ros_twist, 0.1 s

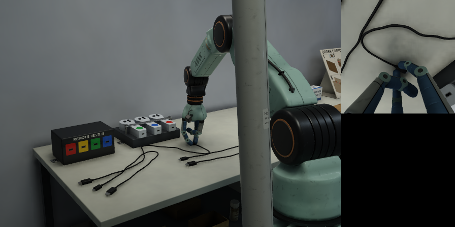R 569 -186 17, 0 1 -100, 99 12 0, 19, tips 0 28 102, 12 2 148, -12 3 148. Base. Camera -467 661 525, 78 -56 -29, -58 -82 1

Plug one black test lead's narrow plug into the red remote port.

twist: {linear: {x: 0.000, y: 0.000, z: 0.000}, angular: {x: 0.00, y: 0.00, z: 0.00}}
gripper: {position: 0.004}
thumb: {thumb_x: 0.000, thumb_y: 0.000, thumb_z: 0.000}
index: {index_x: 0.000, index_y: 0.000, index_z: 0.000}
middle: {middle_x: 0.000, middle_y: 0.000, middle_z: 0.000}
cmd_vel: {linear: {x: 0.000, y: 0.000}, angular: {z: 0.00}}
